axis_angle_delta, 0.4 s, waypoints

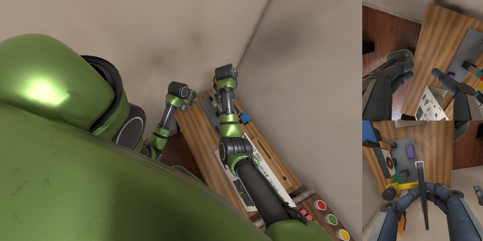R 617 118 349, -5 6 -100, -84 54 8, 3, tips 0 -9 144, 12 10 146, -12 11 146. L 466 264 294, -3 0 -100, 94 -33 -3, 35, tips 0 27 145, 12 -26 146, -12 -26 147. Base. Camera 85 38 1029, 35 25 -90, 58 -81 0

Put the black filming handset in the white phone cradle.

right position: 0.0 0.0 0.0; rotation: 0.69 -0.70 0.15 0.1; gripper: 0.0; thumb: 0.0 1.0 -0.5; index: 0.0 -1.1 -0.5; middle: 0.0 -1.1 -0.5
left position: 0.0 0.0 0.0; rotation: 0.33 0.01 -0.94 0.3; gripper: 3.5; thumb: 0.0 0.0 0.0; index: 0.0 0.0 0.0; middle: 0.0 0.0 0.0
base: 0.0 0.0 0.0
